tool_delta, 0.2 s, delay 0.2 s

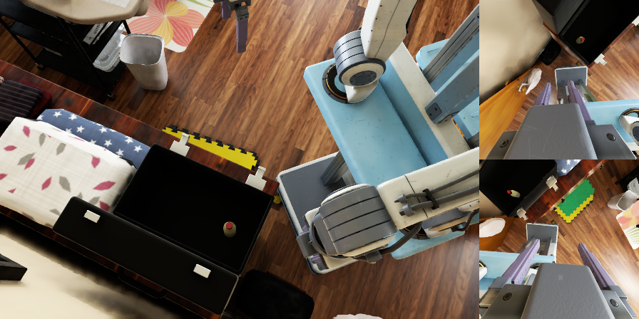R -10 590 502, 0 100 0, -34 0 94, 80. L 127 629 72, -1 100 0, -35 0 94, 34. Camera 1104, 0 94 35, 100 0 0

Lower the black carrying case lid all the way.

R500500500 L584520506498514480466
